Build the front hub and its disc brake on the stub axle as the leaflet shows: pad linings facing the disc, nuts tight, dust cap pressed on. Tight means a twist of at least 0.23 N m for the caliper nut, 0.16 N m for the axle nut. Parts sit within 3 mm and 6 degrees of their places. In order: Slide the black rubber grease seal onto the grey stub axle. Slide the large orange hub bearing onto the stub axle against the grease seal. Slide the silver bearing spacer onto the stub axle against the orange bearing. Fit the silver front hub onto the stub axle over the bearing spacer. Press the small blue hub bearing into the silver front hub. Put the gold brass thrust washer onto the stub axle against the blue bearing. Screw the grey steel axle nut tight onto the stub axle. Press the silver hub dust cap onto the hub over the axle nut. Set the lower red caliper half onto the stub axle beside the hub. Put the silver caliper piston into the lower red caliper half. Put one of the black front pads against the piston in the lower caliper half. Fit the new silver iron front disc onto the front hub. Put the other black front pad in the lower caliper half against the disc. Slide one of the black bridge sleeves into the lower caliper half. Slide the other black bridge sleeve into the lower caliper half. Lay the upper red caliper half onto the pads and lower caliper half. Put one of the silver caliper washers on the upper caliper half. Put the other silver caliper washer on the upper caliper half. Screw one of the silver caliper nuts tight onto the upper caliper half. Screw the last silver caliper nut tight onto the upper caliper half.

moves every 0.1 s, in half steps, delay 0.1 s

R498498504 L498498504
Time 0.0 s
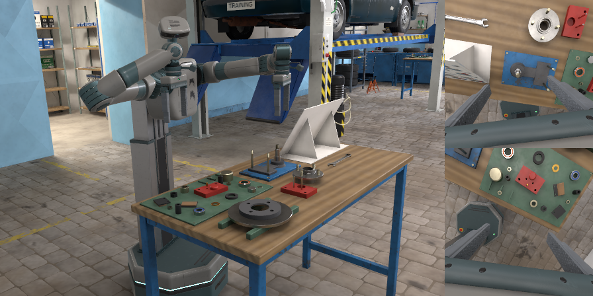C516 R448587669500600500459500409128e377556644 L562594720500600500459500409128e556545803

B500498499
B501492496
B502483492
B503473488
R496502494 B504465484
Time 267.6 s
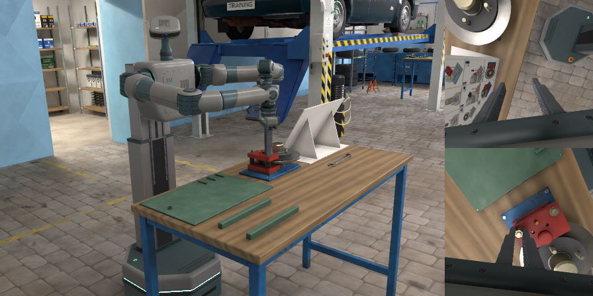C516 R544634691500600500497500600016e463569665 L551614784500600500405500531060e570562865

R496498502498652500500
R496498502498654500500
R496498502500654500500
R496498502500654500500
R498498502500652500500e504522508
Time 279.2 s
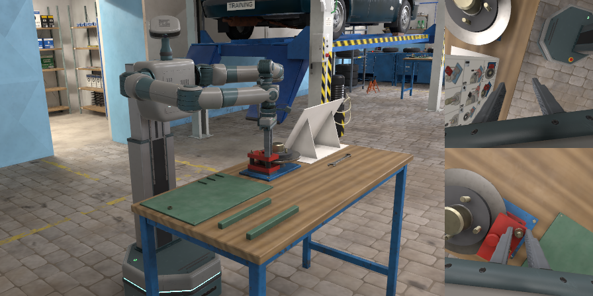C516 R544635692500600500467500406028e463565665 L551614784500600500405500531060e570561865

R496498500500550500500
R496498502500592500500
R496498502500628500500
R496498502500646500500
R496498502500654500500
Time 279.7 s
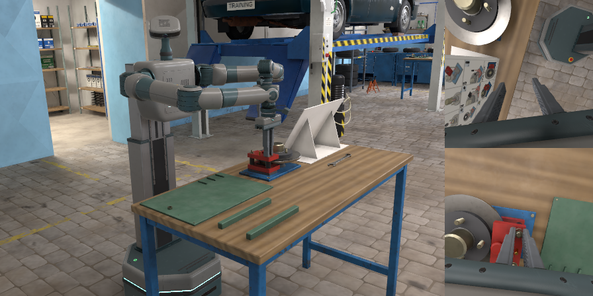C516 R544635691500600500427500432016e463565665 L551614784500600500405500531060e570561865

R496498502500656500500
R498498502500656500500
R498498502500656500500
R498498502500656500500e506516506
R498498502500658500500
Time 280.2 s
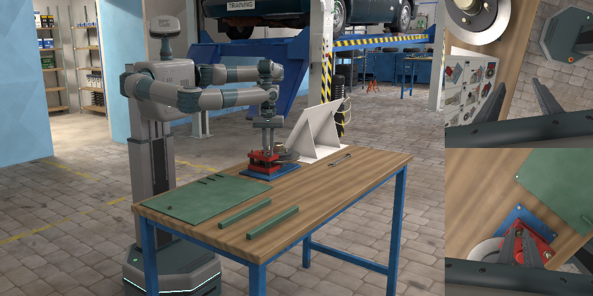C516 R544635691500600500405500531016e463566665 L551614784500600500405500531060e570561865

R498498502500658500500
R498498502500658500500
R498498502500658500500
R498498502498658500500
R498498502498656500500
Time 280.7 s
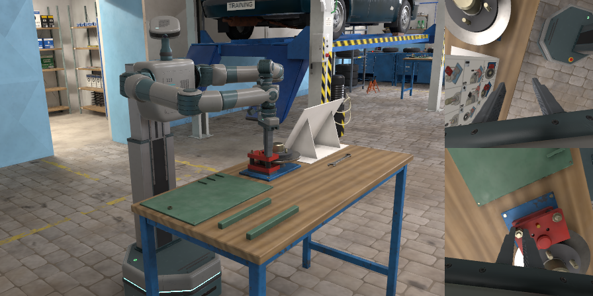C516 R544635691500600500482500598016e463569665 L551614784500600500405500531060e570562865

R498498502498648500500
R498498502498610500500
hold
hold
R498498502500508498500
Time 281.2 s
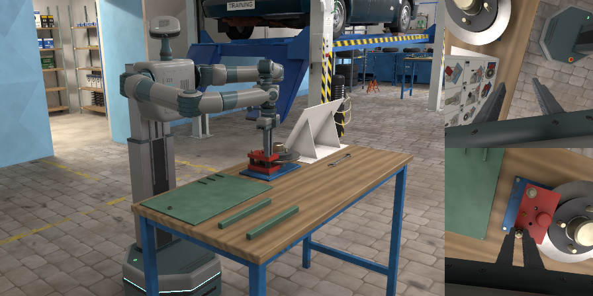C516 R544635691499600500557500582016e463570665 L551614784500600500405500531060e570562865

hold
hold
hold
R498498502500512498500
R498498502500526500500
R498498502500536500500
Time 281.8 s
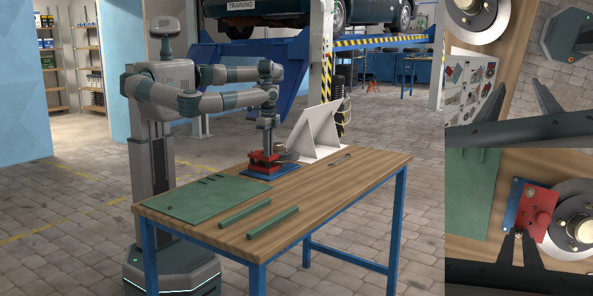C516 R544635691500600500561500579016e463570665 L551614784500600500405500531060e570562865

R498498502500540500500
R498498502500542500500
R498498500500544500500
R498498500500544500500
R498498500500544500500
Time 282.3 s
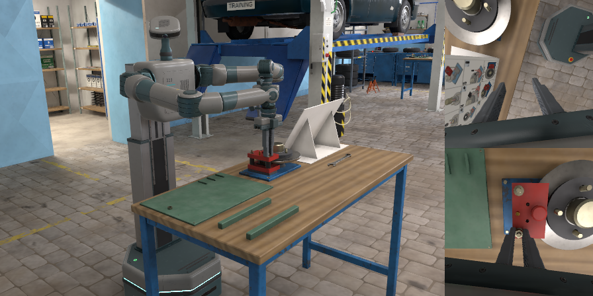C516 R544635691500600500579500562016e463571665 L551614784500600500405500531060e570562865

R498498500500542500500
R498498500500544500500
R498498502500544500500
R498498502500544500500
R498498502500544500500
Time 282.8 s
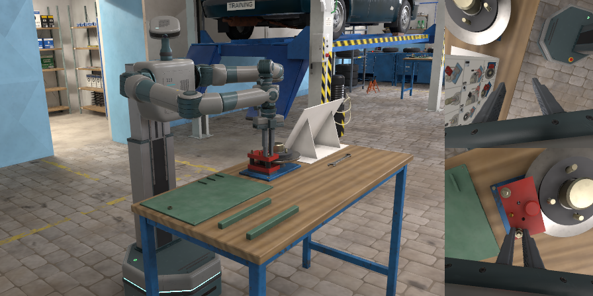C516 R544635691500600500593500536016e463572665 L551614784500600500405500531060e570562865

R498498502500544500500
R498498500500544500500
R498498500500542500500
R498498500500536500500
R498498500500528500500
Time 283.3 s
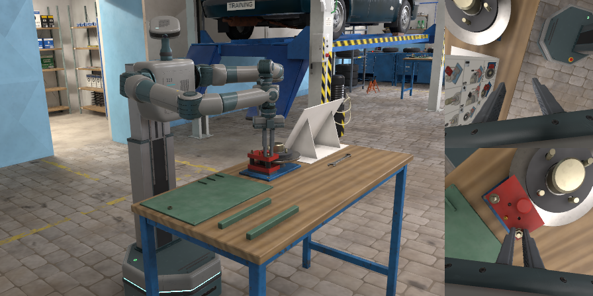C516 R544635691499600500600501507016e463572666 L551614784500600500405500531060e570562865

R498496500500522498500
R498496500500518498500
R498498500500494500500
R498498500500490500500
hold
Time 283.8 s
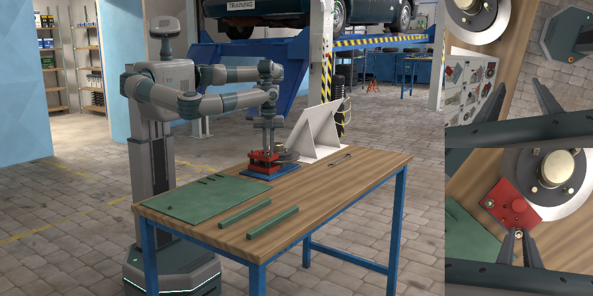C516 R544635691499600500600501495016e463573666 L551614784500600500405500531060e570562865

hold
hold
R498498500500506498500
R498498500498516498500
R496498500498524498500
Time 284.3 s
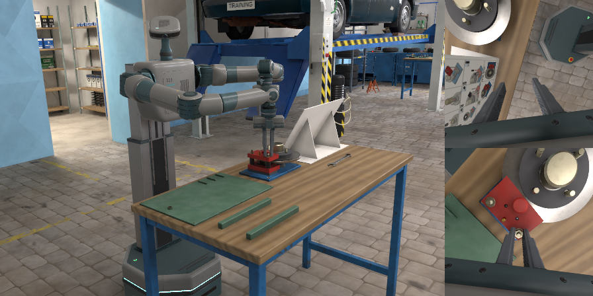C516 R544635691499600500600501498016e463572666 L551614784500600500405500531060e570562865

R496498500500528498500
R496498500500522500500
hold
hold
hold
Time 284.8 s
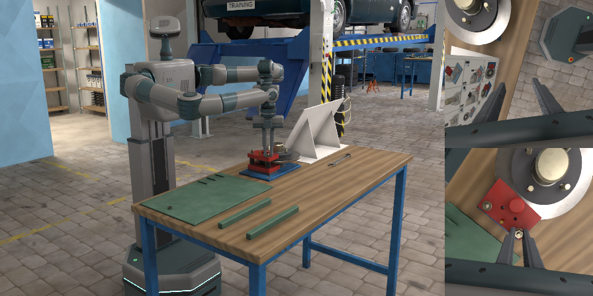C516 R544635691500600500599500485016e463573665 L551614784500600500405500531060e570562865

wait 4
R494498500
hold
hold
hold
R494498500500502500515
R494498500500502500512
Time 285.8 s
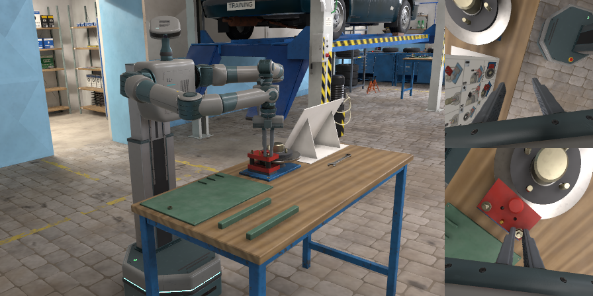C516 R544635691500600500599500484016e463573665 L551614784500600500405500531060e570562865

hold
hold
hold
hold
hold
hold
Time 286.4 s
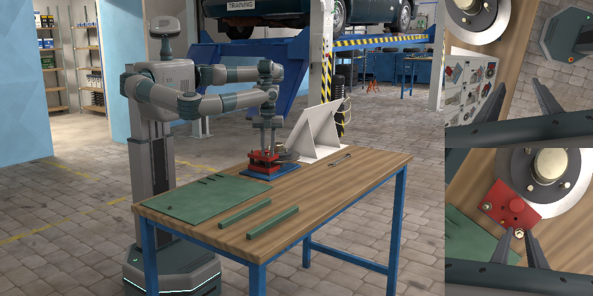C516 R544635691500600500599500483028e463573665 L551614784500600500405500531060e570562865

R498496500500462500500
R498496500500422500500
R498496500500390500500
R498498500500376498500
R496498500500374498500
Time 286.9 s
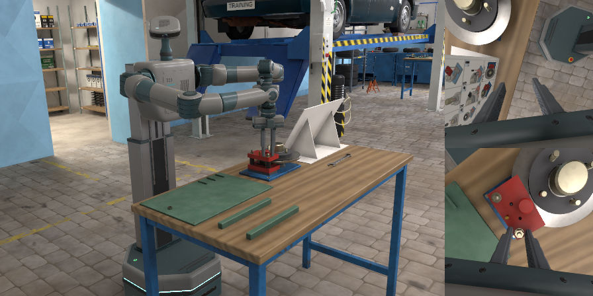C516 R544635691499600500598501522028e463572665 L551614784500600500405500531060e570562865

R496498500500378500500
R496498500500410500500
hold
hold
hold
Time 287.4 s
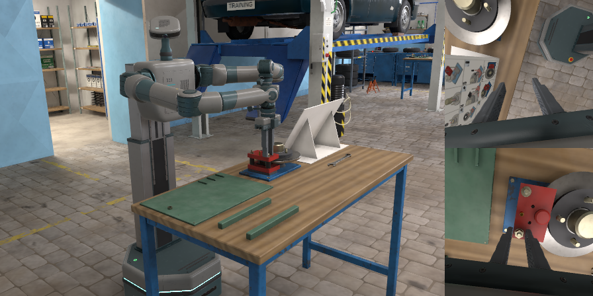C516 R544635691500600500564500577028e463570665 L551614784500600500405500531060e570562865

hold
hold
R496498500500500500481
hold
R496498500
hold
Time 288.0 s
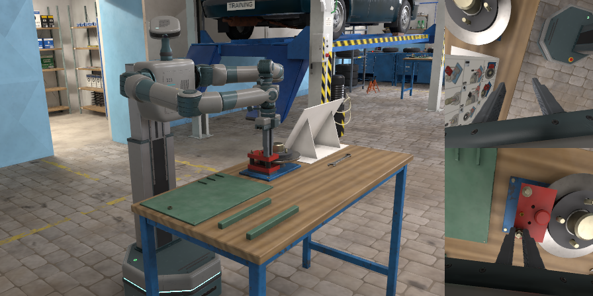C516 R544635691500600500564500577016e463570665 L551614785500600500405500531060e570562865

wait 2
R496498500500514500500
R496498500500528500500
R496498500500540500500
R496498500500498500500
hold
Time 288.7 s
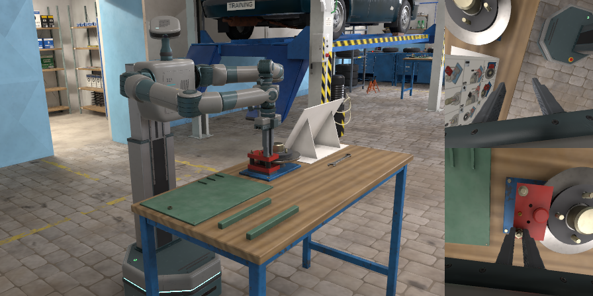C516 R544635692500600500572500570016e463570665 L551614784500600500405500531060e570562865

hold
hold
hold
R496498500500504500500
R496498500500514500500
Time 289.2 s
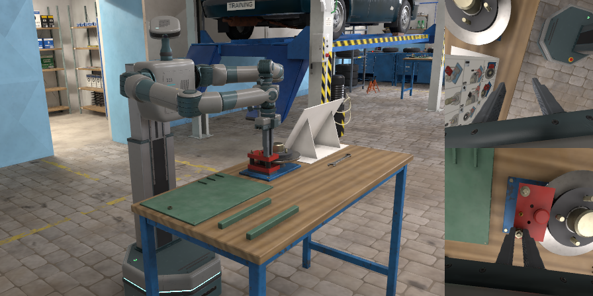C516 R544635691500600500567500574016e463570665 L551614784500600500405500531060e570562865

R498498500500522500500
R498498500500526500500
R498498500500524500500
hold
hold
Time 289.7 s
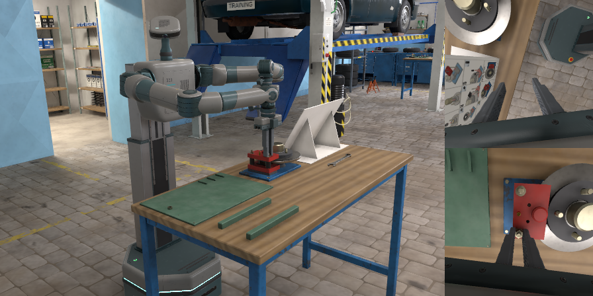C516 R544635692500600500575500567016e463570665 L551614784500600500405500531060e570562865

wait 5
R498498500
hold
hold
R498498500500502500515
R498498500500502500512
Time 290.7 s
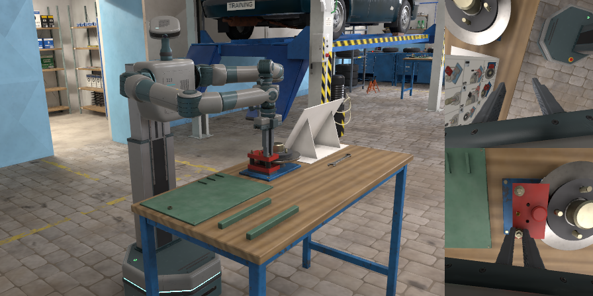C516 R544635692500600500576500565016e463570665 L551614784500600500405500531060e570562865

hold
R498498500
hold
hold
R496478500
R494460498
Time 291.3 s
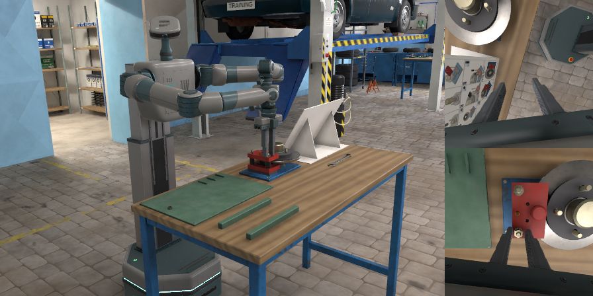C516 R544635691500600500577500564028e463570665 L551614784500600500405500531060e570562865

R477442483500490500500
R454442463500478500500
R424456437500462500500
R397476416500452500500
R382496401500446500500
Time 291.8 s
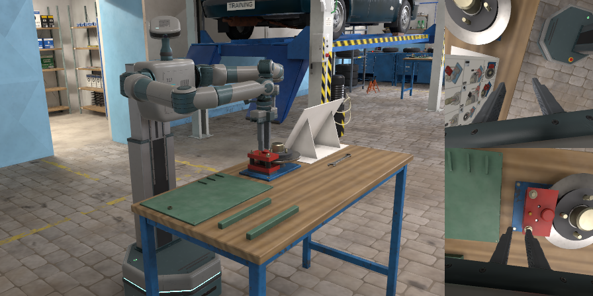C516 R537626685500600499568500573028e458566660 L551614785500600500405500531060e570562865

R374510394502442500500
R372520394502442500500
R370522394502440502500
R370524394500440502500
R370524392500440502500
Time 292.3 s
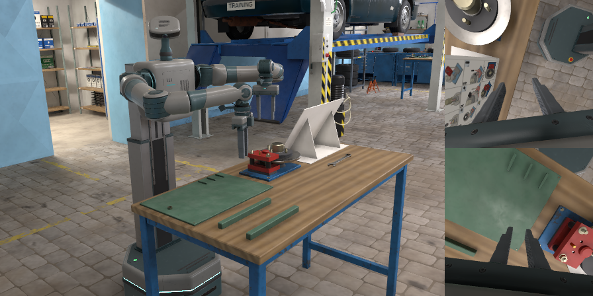C516 R513629665501600500534500594028e433567644 L551614784500600500405500531060e570562866

R370524392500440500500
R370522392500442500500
R370522392500440500500
R370522392500440502500
R370524394500440502500
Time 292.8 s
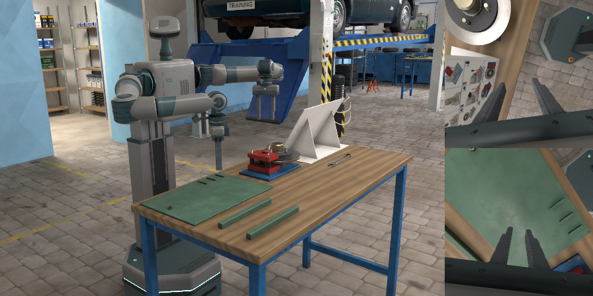C516 R488634643501600500494500600028e406569636 L551614784500600500405500531060e570562866

R372524394500440500500
R372524394500442500500
R374522394500442500500e391494505
R382524401500444500500e409490506
R391526411498448500500e419494509
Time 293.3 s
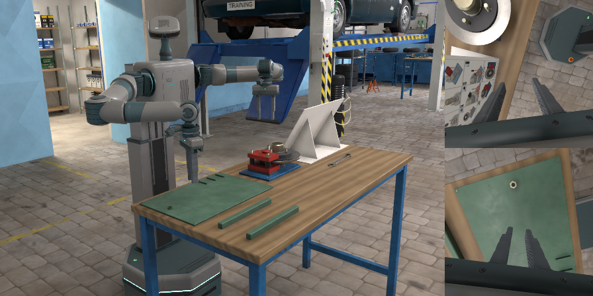C516 R464638622500600501456500590028e381569635 L550614784500600500405500531060e570562866

R406528424498456500500
R422528435498462500500
R441528452498470502500
R456528465500476502500
R473520480
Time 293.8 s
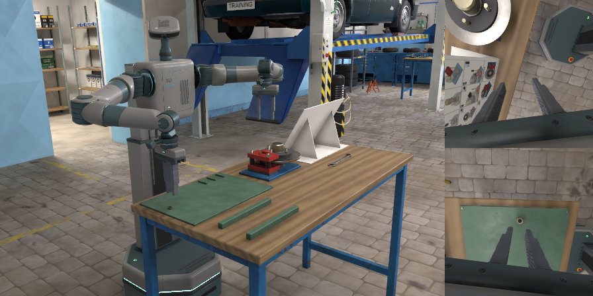C516 R446645608500600500431500573028e367569637 L550614784500600500405500531060e570562865

hold
hold
hold
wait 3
R502498504
hold
